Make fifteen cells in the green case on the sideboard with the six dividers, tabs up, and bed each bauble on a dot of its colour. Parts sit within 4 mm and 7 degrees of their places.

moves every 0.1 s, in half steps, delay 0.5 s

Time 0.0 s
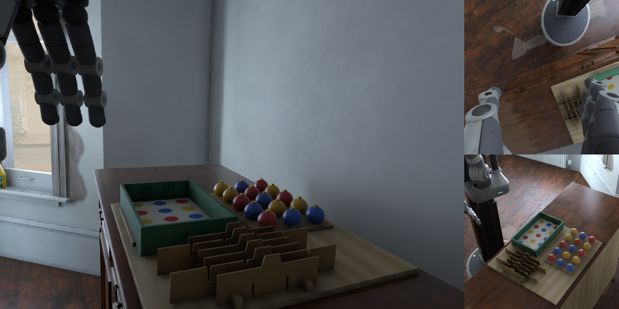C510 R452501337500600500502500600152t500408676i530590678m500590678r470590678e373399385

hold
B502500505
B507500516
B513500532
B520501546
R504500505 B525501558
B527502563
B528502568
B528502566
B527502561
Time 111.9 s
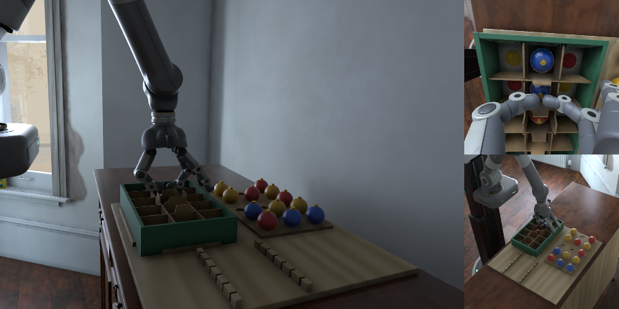C510 R462557466504600502591496541006t500483658i530611667m500512660r470611667e415405436

R500486500i500505496
R500476500r500501499
R505464502
R516456508i500501499
R536460519
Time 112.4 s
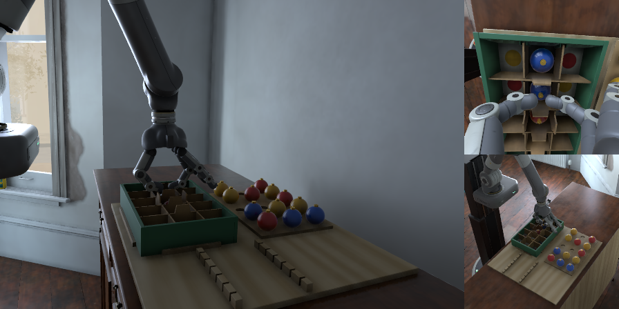C510 R462557466504600502591496541013t500481657i530621661m500517660r470622659e414405436

R561474531
R577490539
R583498543e558530519
R584500545
R583500543
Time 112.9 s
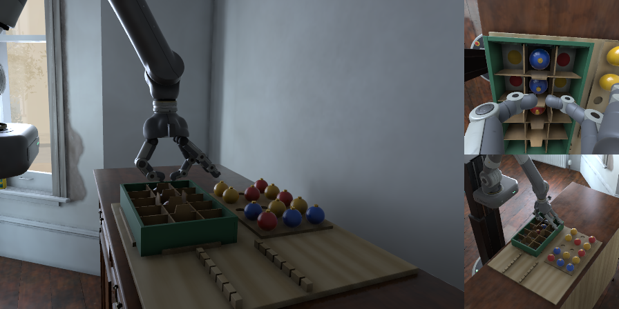C510 R464549467504600502591495541013t500481658i530625657m500517660r470624657e409402433

R579502543
R573506539
R563510532
R552516526
R534518518
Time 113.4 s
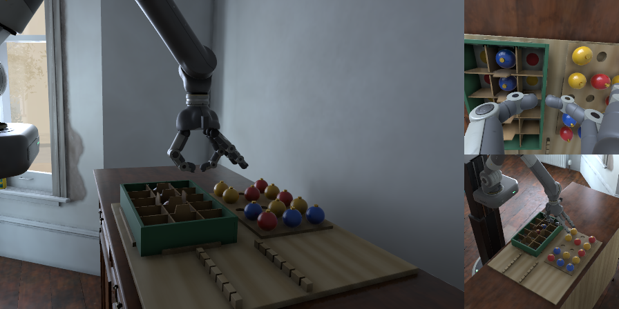C510 R484546477503600502591496541013t500481658i530625657m500517660r470624657e421409438

R517520510
R506514504
hold
hold
R500500500
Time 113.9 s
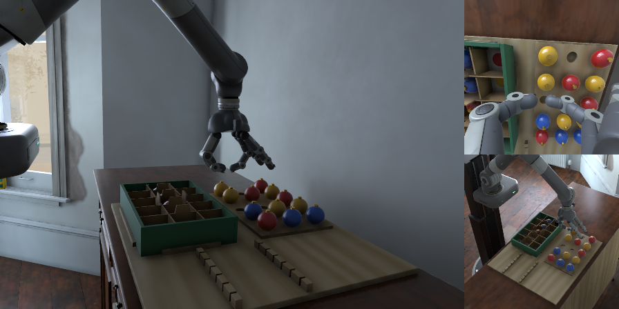C510 R503548487503600501591497541013t500481658i530625657m500517660r470624657e434420444

hold
R500510500
R499526498
R499534498
R500532500
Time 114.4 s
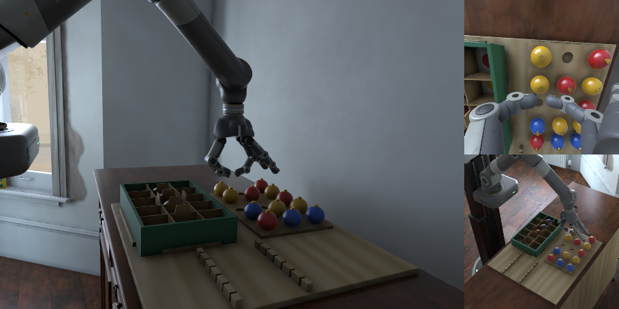C510 R506551489504600502591496541013t500481658i530625657m500517660r470624657e436422446

R500524500
R500516500
R500510500
hold
hold
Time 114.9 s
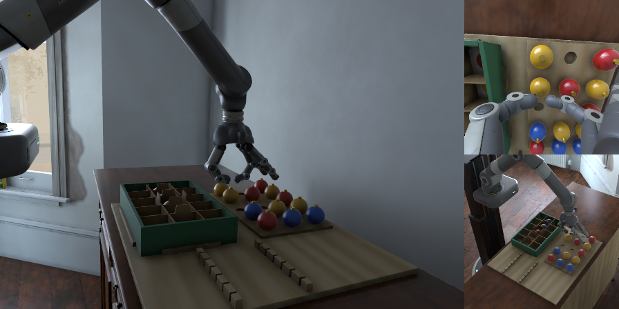C510 R506558489503600502591496541013t500481658i530625657m500517660r470624657e439425447

Rt500504500m500496500
Rt500505500m500495500
Rm500495500
Rt500504501m500495500
Rt500499500m500499499
Rt500500499i500497503m500497498r500497502
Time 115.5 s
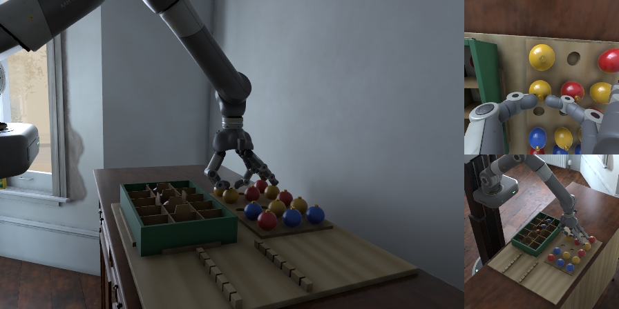C510 R506560489504600502591496541013t500481658i530625657m500517660r470624657e440426448

Ri500494505r500494505
R500496500t500502499i500494505m500497499r500494505
R500488500i500495504r500495504
R500474500i500494504r500494505
R500466500i500494504r500494505
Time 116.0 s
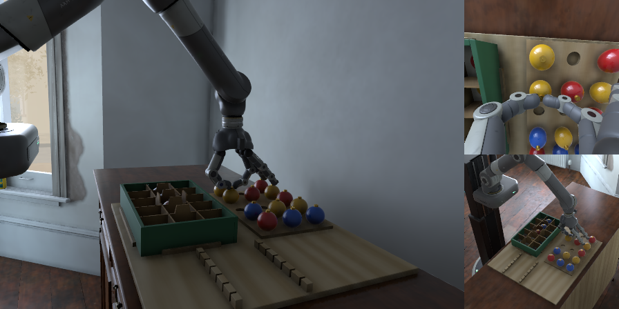C510 R506560489504600502591496541004t500485658i530625657m500512660r470624657e440426448

R500476500i500494504r500494504
Ri500496503r500496503
R500500500
hold
R499496498
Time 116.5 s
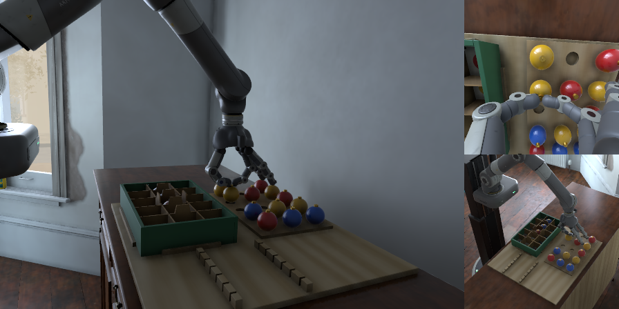C510 R506557489504600502591496541003t500485658i530617663m500511660r470617663e439425447

R499480498
R498460496
R493442488
R485436476
R473442453
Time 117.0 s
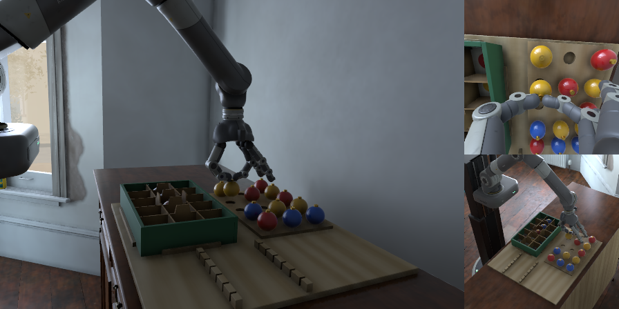C510 R506554489504600502591496541003t500485658i530611668m500511660r470611668e437423446

R460456432
R452474418
R450490413
R450498413
R450500413
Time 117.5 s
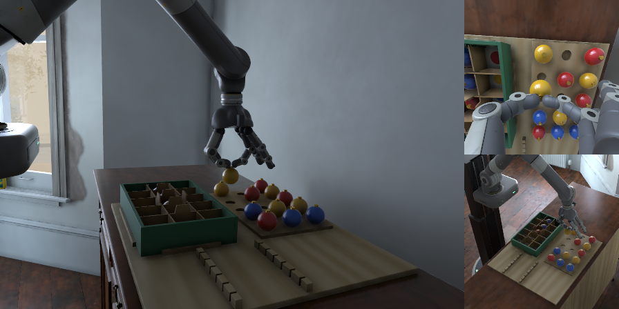C510 R504542486504600502591495541003t500485658i530610668m500511660r470611668e431417443

R448500413
R448502413
R452510416
R457520425
R469542448
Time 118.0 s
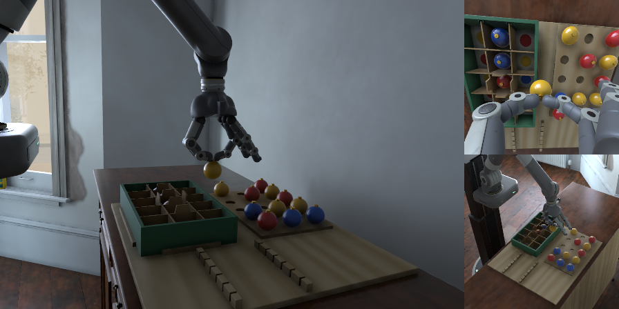C510 R491536464505600502591495542003t500485658i530610668m500511660r470611668e417405431

R484558472
R493562490
R499556498
R499546498
R500536500
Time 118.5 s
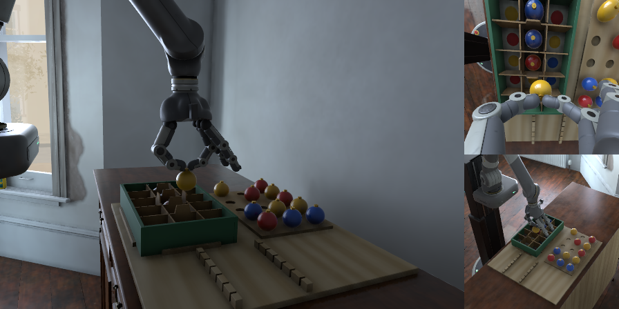C510 R477539439504600503591495541003t500485658i530610668m500511660r470611668e407400422

R500524500
R500516500
hold
hold
hold
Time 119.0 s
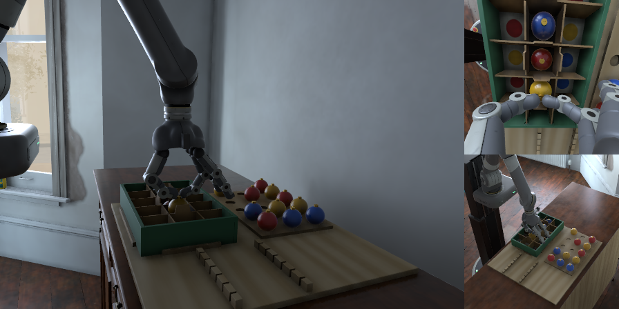C510 R475554437503600502591496541003t500485658i530610668m500511660r470611668e417404423

Rt500501499m500499500
Rt500501500m500499500
Rt500498500m500502500
Rt500497500m500503500
Rt500496500i500502499m500506500r500502499
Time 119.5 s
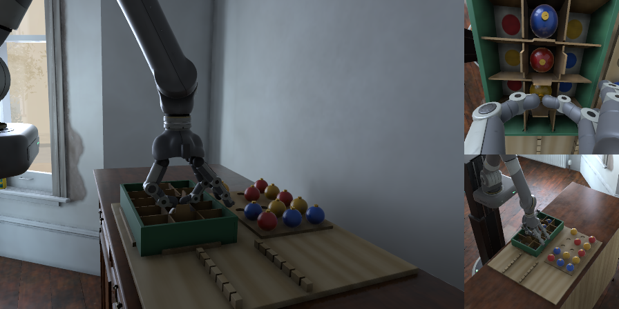C510 R475558437504600502591496541003t500485658i530610668m500511660r470611668e420406423

Ri500508494r500507495
Ri500510492m500503500r500510492
Ri500510492r500509492
R500498500i500507494r500507494
R500494500
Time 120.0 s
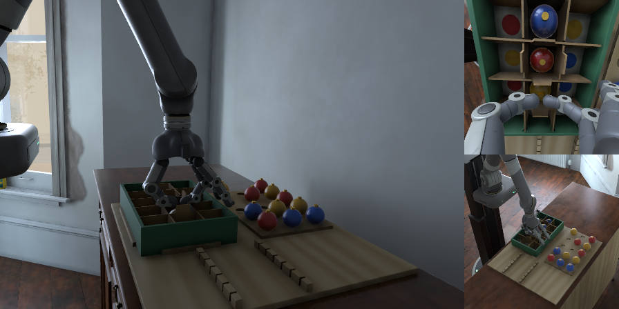C510 R475558437504600502591496541007t500483658i530611668m500513660r470611668e420406423

R500486500i500502498r500503498
R500474500i500502499
R508460503500502500500
R522452510500504500500
R545460520500508500500
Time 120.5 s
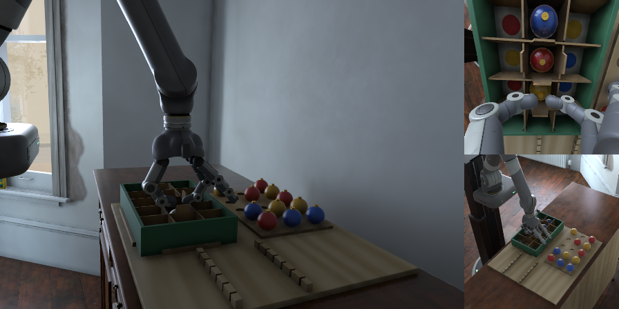C510 R475557437504600502591496541013t500481657i530623659m500517660r470623658e420406423

R572478532500510500500
R586492540499512503500
R593498541499514503500
R593500541500512500500
R591500542501512497500
